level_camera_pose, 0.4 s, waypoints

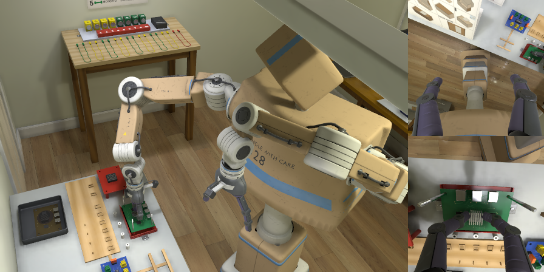R -189 1229 1057, 0 100 1, 41 0 -91, 20, tips 0 -19 145, 0 18 146. L 106 862 757, 0 100 0, -74 0 67, 126, tips 0 75 146, 0 -74 147. Base. Camera 2095, 3 62 78, 100 -5 0
R453807514500600501541500409020t500500500i500500500 L526715439500600500426500567126t500500500i500500500 B500500500

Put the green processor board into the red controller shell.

R453810514500600500541500409005t500516494i500477490
